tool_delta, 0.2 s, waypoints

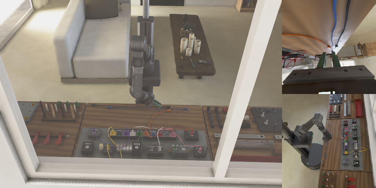R 143 1365 1568, 82 58 -2, 3 0 100, 19. Base. Camera 1422, 0 63 78, 100 0 0

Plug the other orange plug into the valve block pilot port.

R495499517494499496500 B500500500
